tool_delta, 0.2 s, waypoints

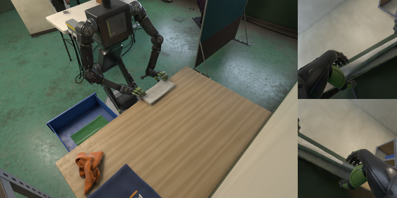R -88 1051 938, 76 26 -60, 17 -96 -20, 61, tips 15 9 124, 21 85 125, 4 85 125, -12 86 122, -27 86 110. L 70 1052 1087, 55 27 -79, -18 96 20, 61, tips 15 -9 124, 21 -84 125, 4 -85 125, -12 -85 121, -27 -87 110. Base. Camera 1849, -3 76 65, 100 5 0

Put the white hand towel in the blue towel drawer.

R500502499500501499485t500507500i500492500m500492500r500492500l500502499 L500499500500501500486t500494500i500508500m500508500r500508500l499506500 B500500500
